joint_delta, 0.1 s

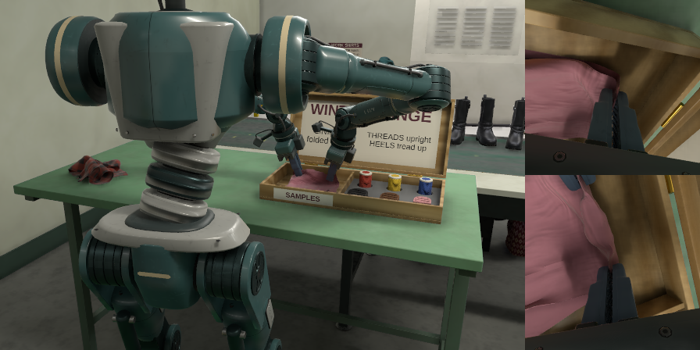R joints 71 61 -96 99 -108 45 -35, 499 -277 43, 34 22 -92, 93 -22 29, 3. L joints 84 -15 -119 54 -87 43 156, 512 -178 48, 24 -30 -92, 96 -8 27, 4. Torso joints 429. Base. Camera -872 -355 493, 93 19 -31, 20 -98 0

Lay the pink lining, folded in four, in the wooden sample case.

R491486498474497484491497 L475493506464489496480499 T501 B500500500
